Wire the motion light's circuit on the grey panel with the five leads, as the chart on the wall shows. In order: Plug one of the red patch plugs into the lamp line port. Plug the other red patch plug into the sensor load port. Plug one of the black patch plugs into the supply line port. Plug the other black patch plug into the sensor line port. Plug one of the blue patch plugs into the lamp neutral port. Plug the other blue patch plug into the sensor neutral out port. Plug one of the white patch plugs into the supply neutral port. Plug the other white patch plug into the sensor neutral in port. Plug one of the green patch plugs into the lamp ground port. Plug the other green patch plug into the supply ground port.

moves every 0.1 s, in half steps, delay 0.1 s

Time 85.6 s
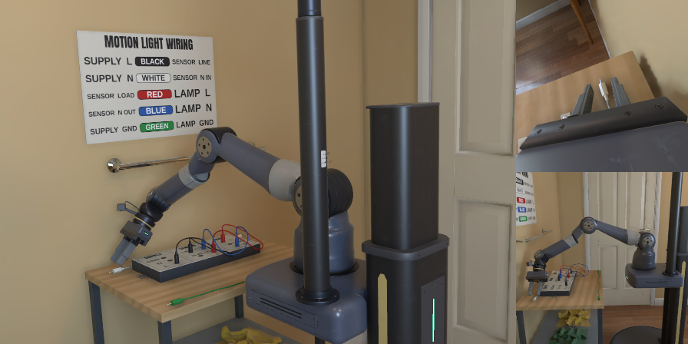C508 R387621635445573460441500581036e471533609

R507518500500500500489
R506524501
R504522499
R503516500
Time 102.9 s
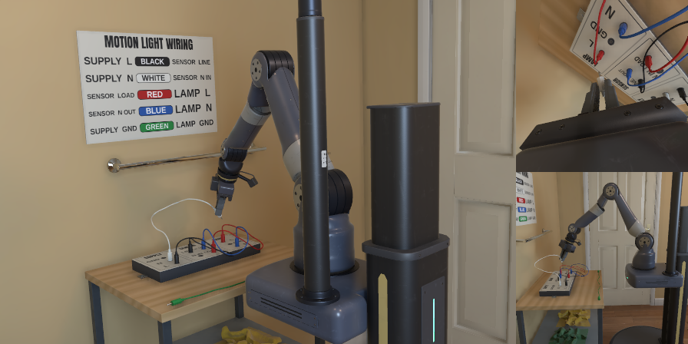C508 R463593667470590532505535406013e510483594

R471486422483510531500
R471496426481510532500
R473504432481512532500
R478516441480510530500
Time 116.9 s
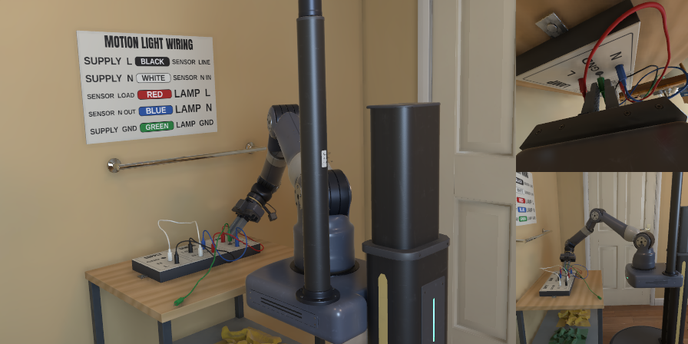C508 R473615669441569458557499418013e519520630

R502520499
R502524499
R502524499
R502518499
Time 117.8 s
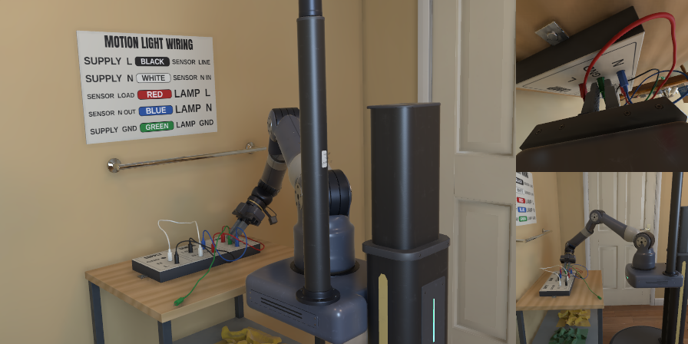C508 R473617669440568458557500418013e519522631

hold
hold
R502498499502500499512
hold
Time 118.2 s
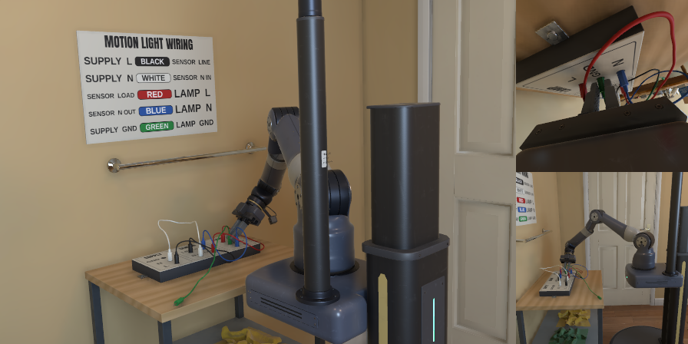C508 R473617669441569458557500418013e519521631

hold
hold
hold
hold
hold
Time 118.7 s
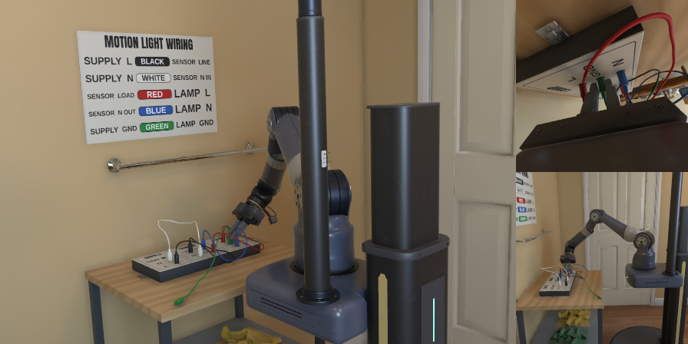C508 R473617669441569459557500418020e519521631

hold
R505492504
R517478512
R532460519
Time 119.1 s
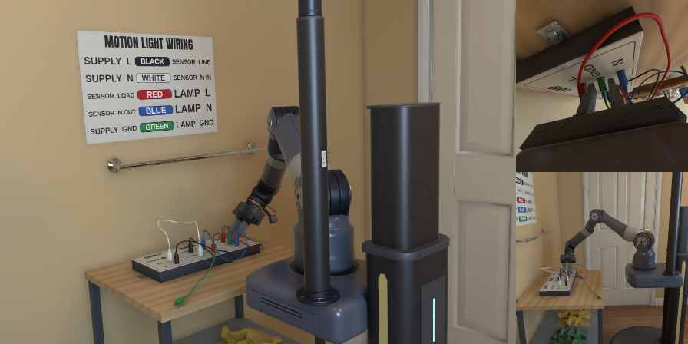C508 R473616670441569459557500418025e519521631

R542444526
R542436518496502498500
R534432502494506495500
R518442481489512488508
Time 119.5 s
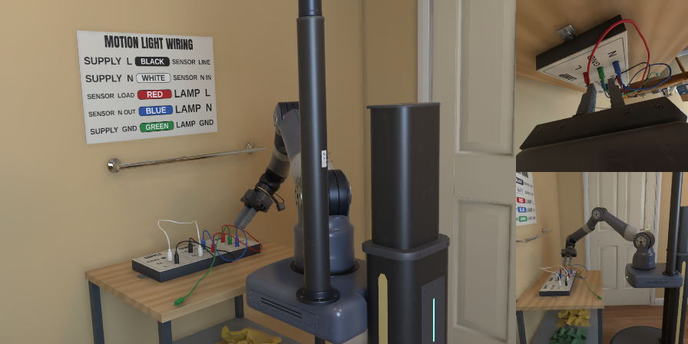C508 R482604675441569458556498417025e525515629

R503460465484518482500
R492476453480520480500
R486484448480522480500
R482486443479524479500
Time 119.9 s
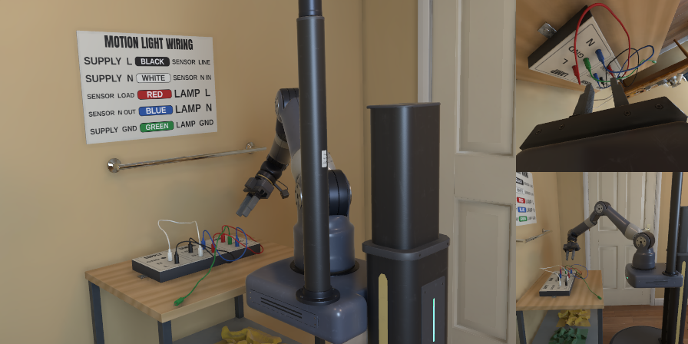C508 R482596667444571457542480412033e524505622

R480490440481524479500
R478492439481522479500
R477494434480522480500
R476496433481524479500
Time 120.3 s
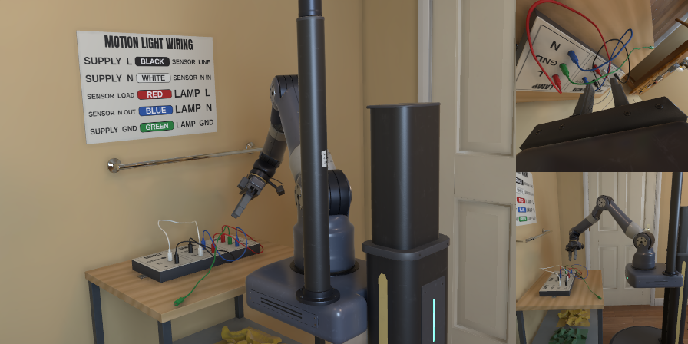C508 R478594656448573457524464410033e521498616

R475498434481524479500
R473500432481524479500
R475504431481524479500
R476504433481524479500
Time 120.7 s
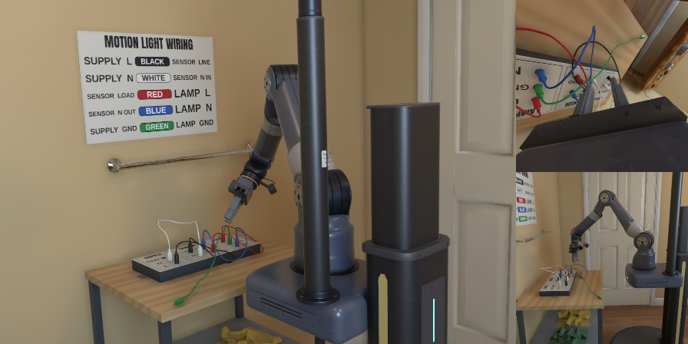C508 R471594639452575455497448415033e516490607

R476504433481524479500
R475506431481524479500
R475508431481524479500
R476508433483524478500
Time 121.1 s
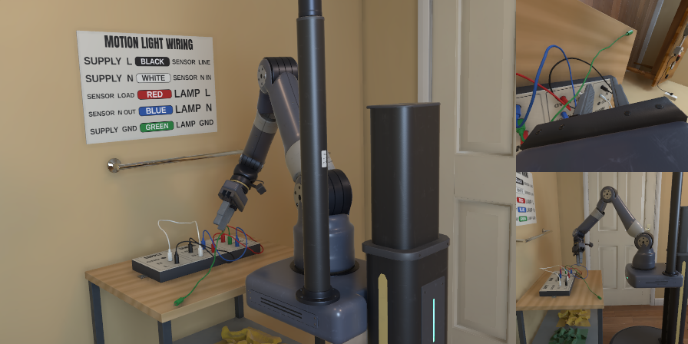C508 R466596626455576454475439424033e513487602

R476510433483526478500
R477510437484524479500
R477510437481524479500
R477512437481526479500
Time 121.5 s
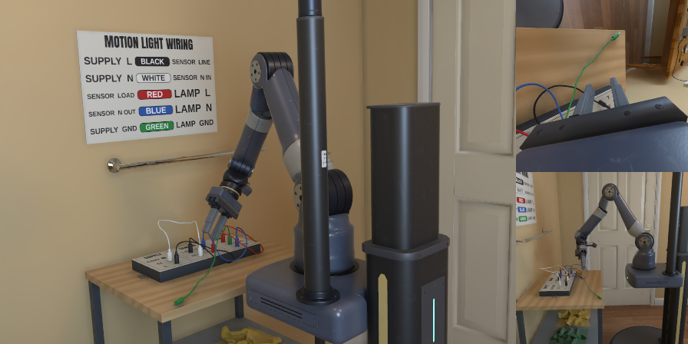C508 R461598611459577452452437439033e509485596

R480512440484524479500
R480512440483524478500
R480512445483524478500
R482512446483526478500
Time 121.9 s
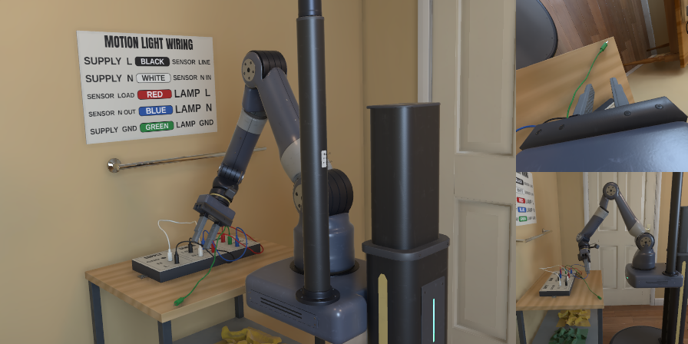C508 R455601598462577449432440459033e504484591

R484512449484526479500
R484512452484524479500
R483512455483524478500
R484514457485524477500
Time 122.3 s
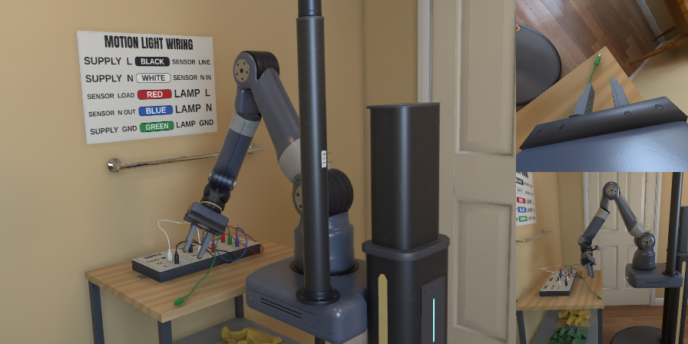C508 R451604587465577447417448481033e499485588

R487514457485524477500
R488514461483524478500
R488514464483526478500
R489516468485526477500
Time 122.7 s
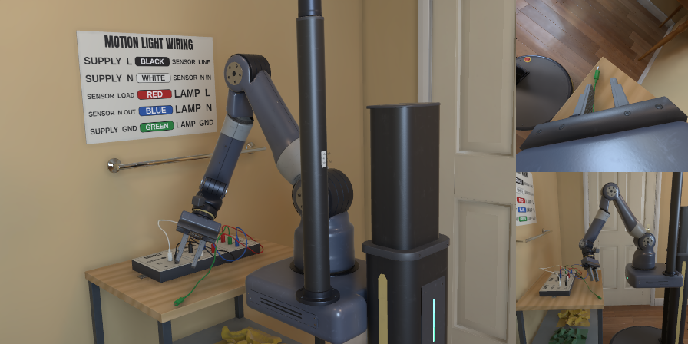C508 R447607577468576443407463503033e493487586

R490516470485524477500
R492518473486522478500
R495520476486524475500
R495520484487522477500
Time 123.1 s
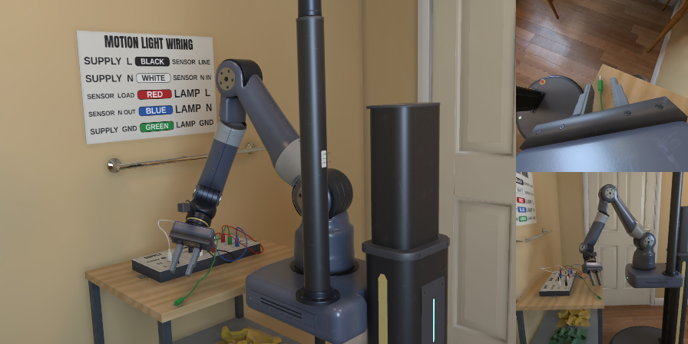C508 R445612570471574440405485526033e486491586

R496518488488520481500
R498520491492514486500
R500528493495506494500
R499528496499502498500
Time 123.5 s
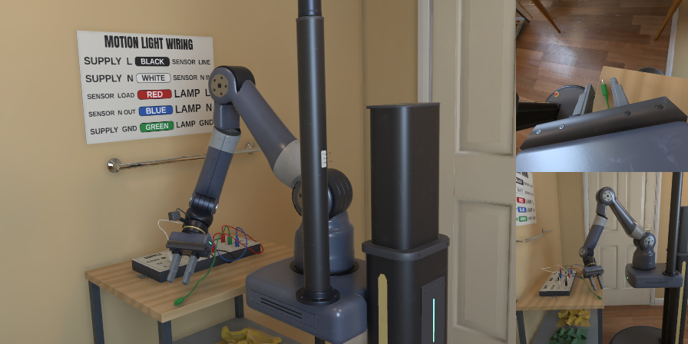C508 R444616568473574438408499539033e483494587

R502522499
R502512499
R502504499
hold
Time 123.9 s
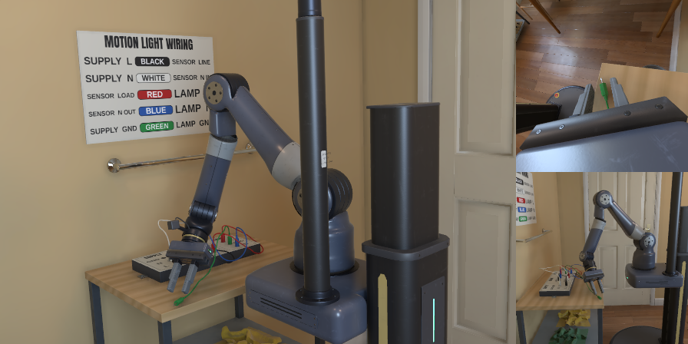C508 R443621567473573438408500540033e480498588

hold
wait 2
R504510502
R508520504498500501489
R508524504
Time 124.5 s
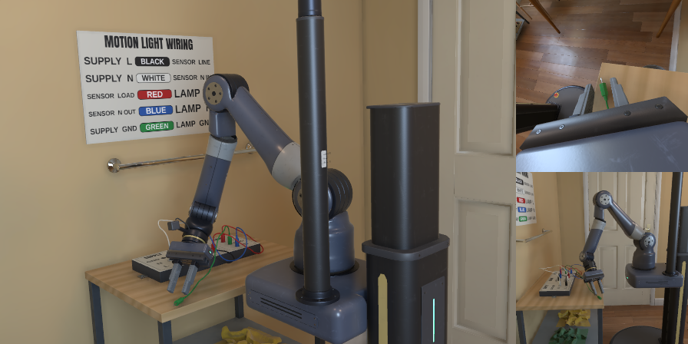C508 R444622567473573438408500539033e479498589

R505524504
R501518502
R500510500
hold
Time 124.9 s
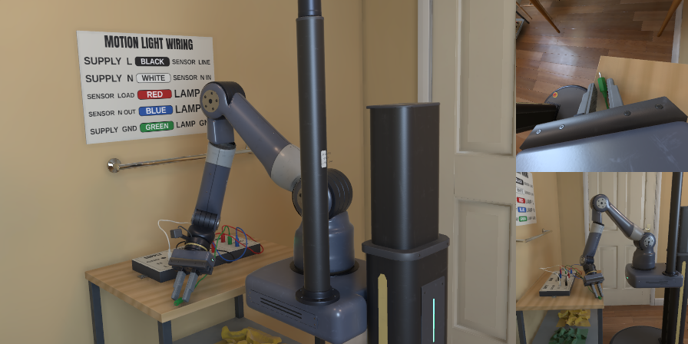C508 R444627568473573437408500539022e477503592

hold
hold
R503500500500500500478
hold
hold
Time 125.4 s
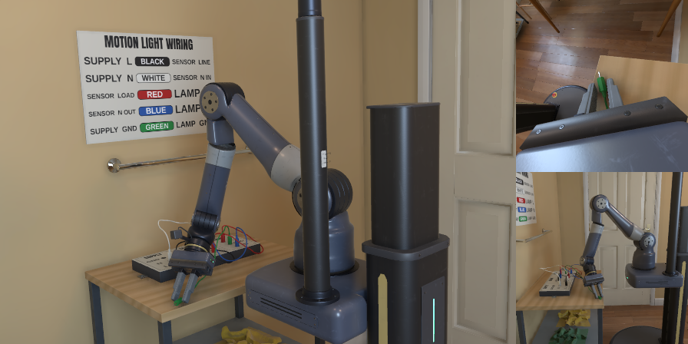C508 R444627568473573437408500540017e477503592

hold
hold
hold
hold
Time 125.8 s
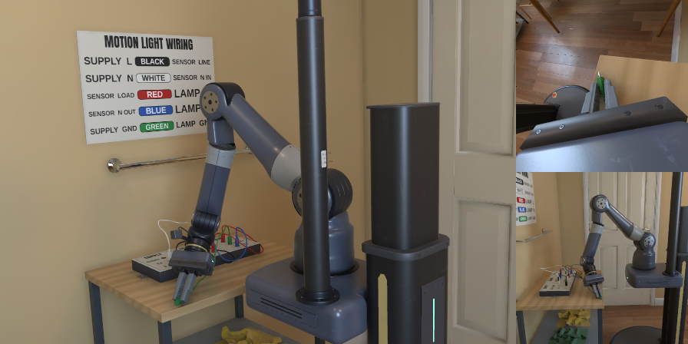C508 R444627568473573437408500540013e477503592

hold
R500484500503500498500
R500464503508500494500
R497452510516500491500
R492446519522502486500
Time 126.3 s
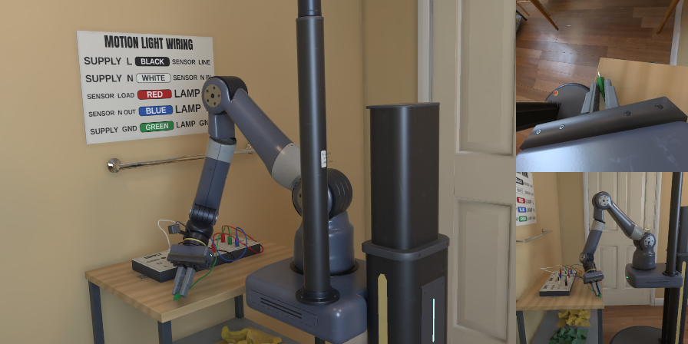C508 R444623569475576440408501540013e479499589

R481444535529502483500
R472444552533502480500
R463448566533504480500
R458450577533504480500
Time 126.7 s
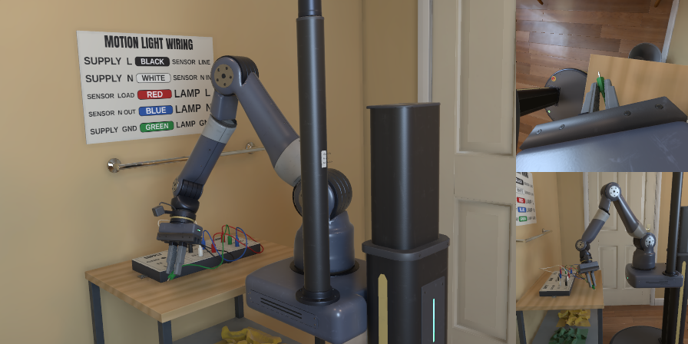C508 R439611578485590459409504542013e486488579

R459454584532504483500
R461458588532504483500
R462460589534504482500
R464462588534502482500
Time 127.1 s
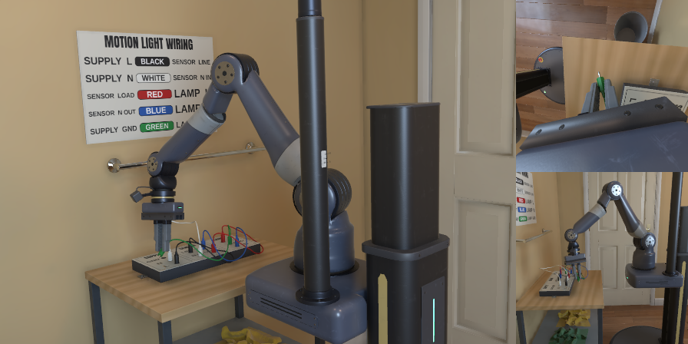C508 R430601597498598482411506546013e486486576

R468462587534502482500
R475466582534504482500
R479470579534504482500
R483474573535504483500
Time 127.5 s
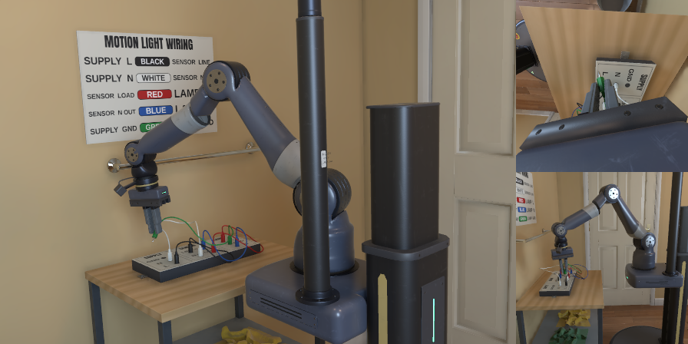C508 R423593615512599507414507550013e481491577

R491478564535502483500
R496484554532502483500
R501494544533502485500
R505504536535502483500
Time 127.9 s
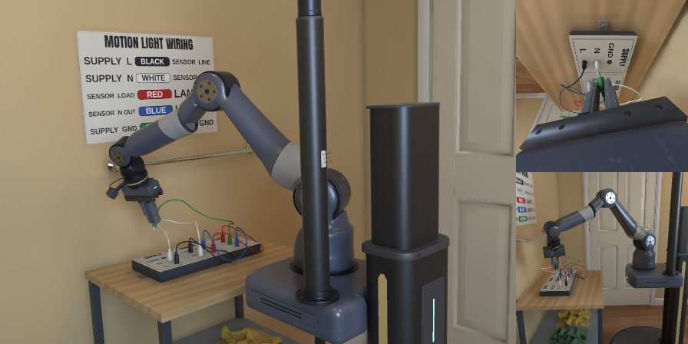C508 R421589629525592531416505554013e475496578

R506518528535504483500
R507534520533504485500
R507552512533502485500
R504564505527500487500
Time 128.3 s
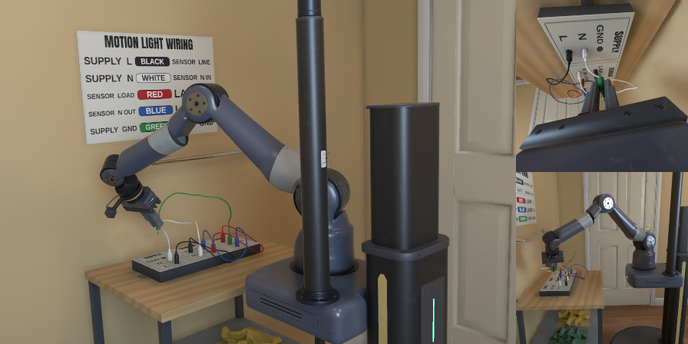C508 R422596635538575555418501557013e465507576

R503566500517500492500
R504560502508500497500
R504546509
R505530516
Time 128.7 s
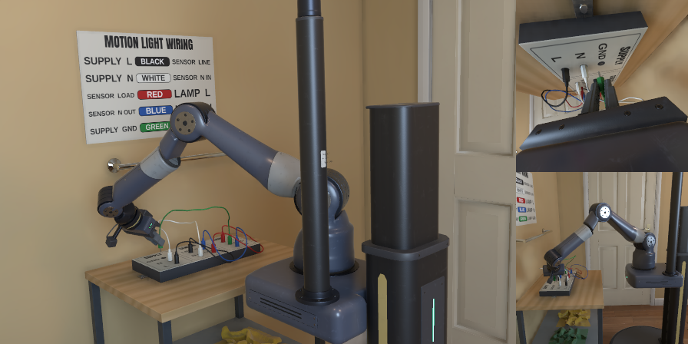C508 R422608635541568560418499557013e460515576

R505516516
R504504515
hold
hold
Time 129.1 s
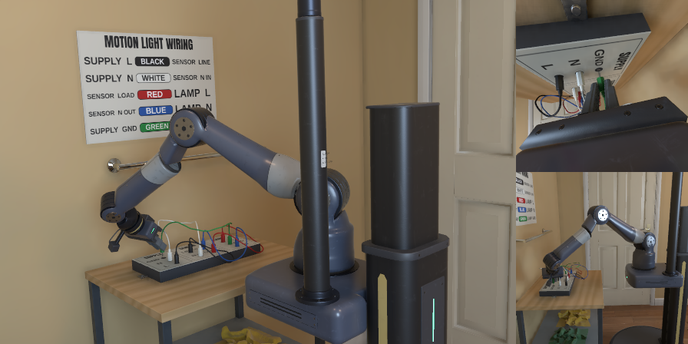C508 R422612639541568560418499557013e459518579

R503498500
hold
hold
hold
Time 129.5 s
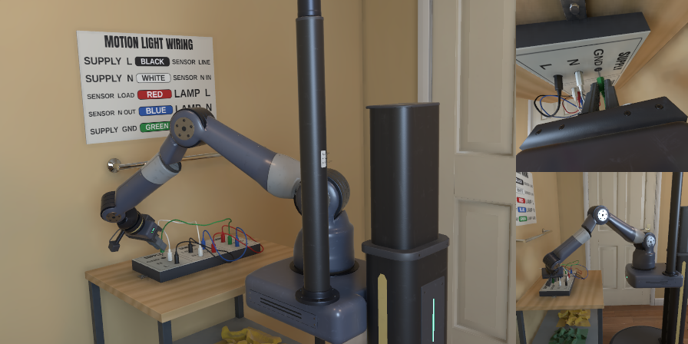C508 R422612639541568560418499557013e459518579

hold
hold
R504496499
hold
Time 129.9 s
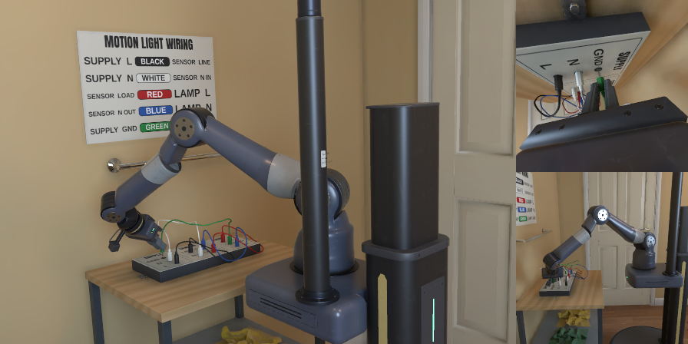C508 R422612639541568560418499557013e459518579

R503498500
hold
hold
R504502502
R505506504
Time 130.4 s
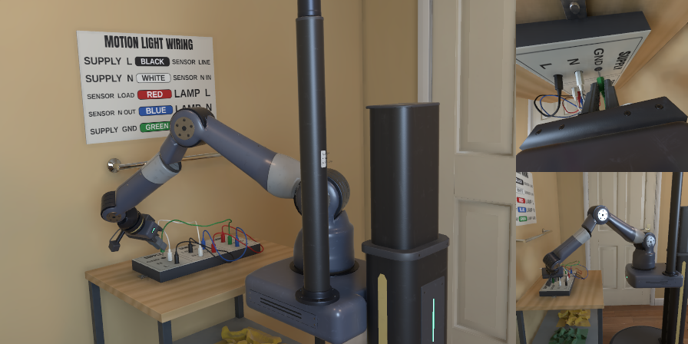C508 R422612639541568560418499557013e459518579

R505510504
R504512502501500502500
R503514500
R503518500
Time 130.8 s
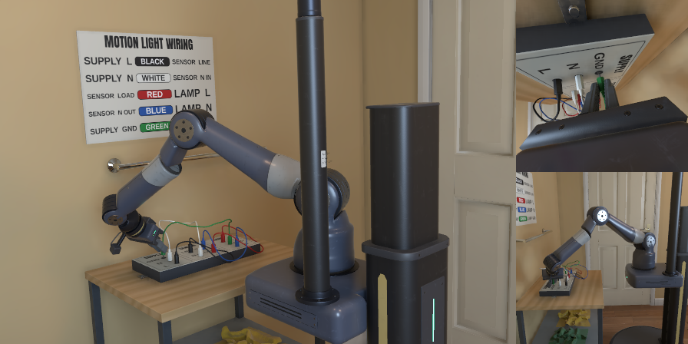C508 R423614640541568561418499557013e458519579

R503522500
R503522500498500501500
R503524500
R503522500
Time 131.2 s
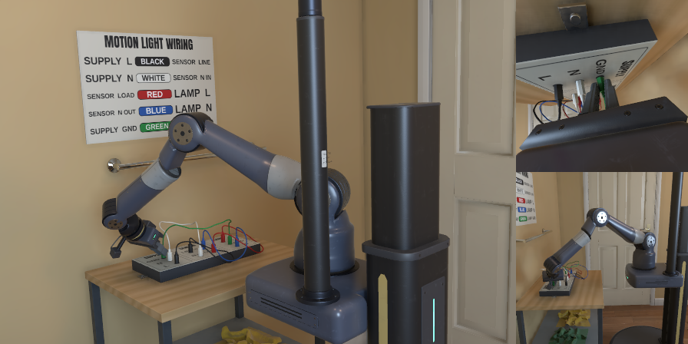C508 R423616640541568561418498557013e457521579

R503520500
R503518500
R503512500
R503506500
R503502500
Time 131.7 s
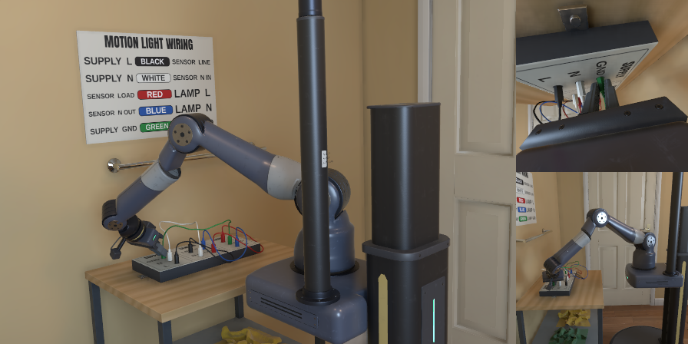C508 R423617640541567561418498557013e457522579

R503498500
hold
hold
R503498500498500501512
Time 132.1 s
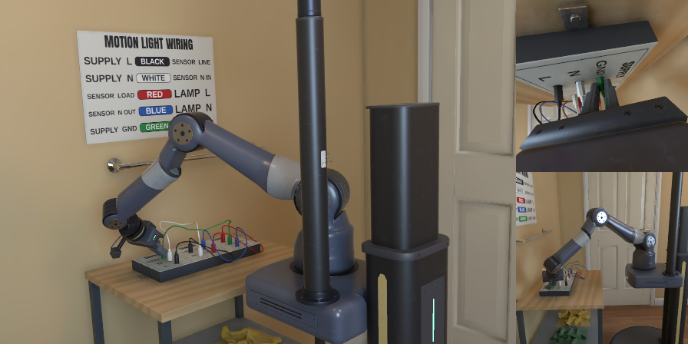C508 R423617640541568561418499557013e458521580

hold
hold
hold
R500492493
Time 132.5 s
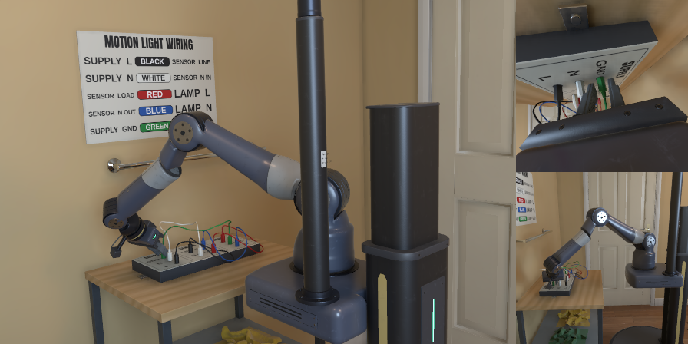C508 R423617640541569560418499557025e458521580

R492480483
R484466472
R477454460
R475442451
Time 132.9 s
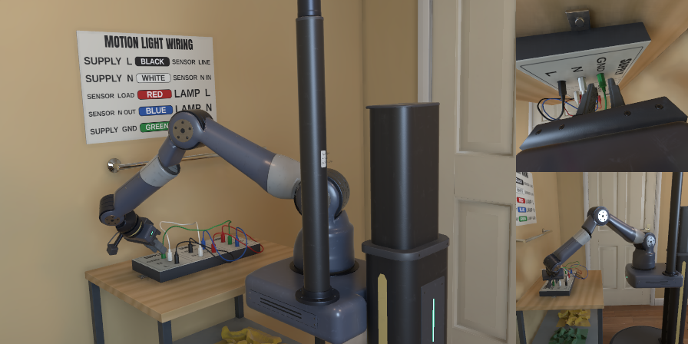C508 R420613636540569560418499557025e458519577

R475432444
R480430440
R484428437
R494428436
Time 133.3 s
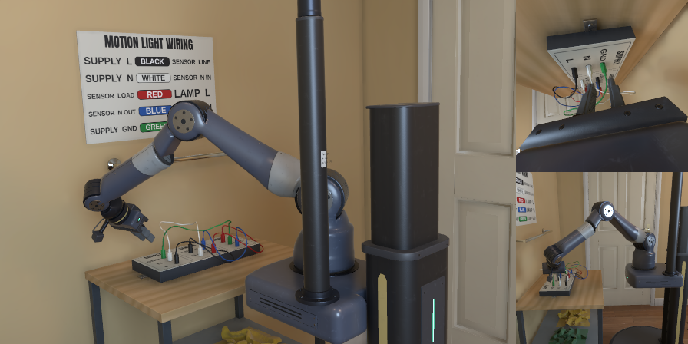C508 R414597622540569560418499557025e460510567

R508432438
R520438444
R530452454
R532466466
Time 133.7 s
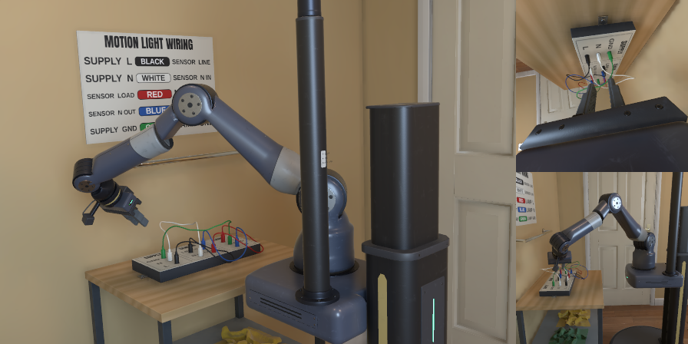C508 R415584611540569560418499557025e464503562

R527478477
R519488488
R509494496
hold
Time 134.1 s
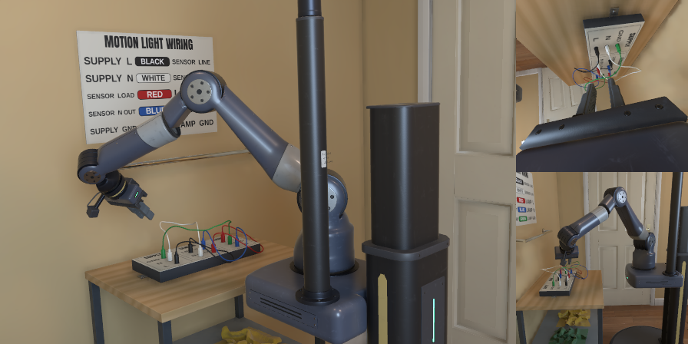C508 R420579605540569560418499557025e469496559

hold
hold
hold
hold
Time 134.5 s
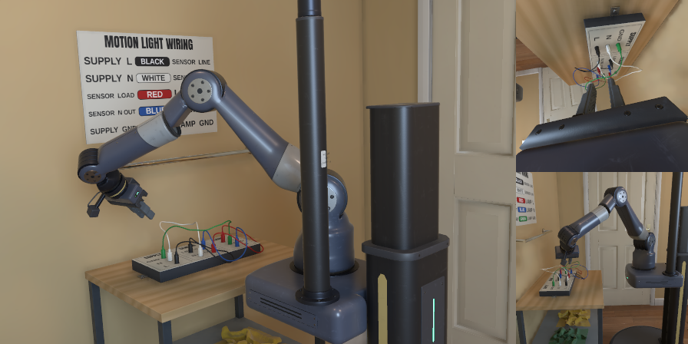C508 R420579605540569560418499557025e469496559

hold
hold
hold
hold
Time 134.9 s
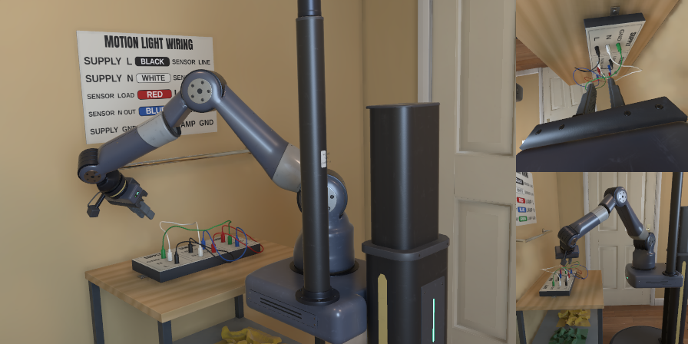C508 R421579605540569560418499557025e469496559

done
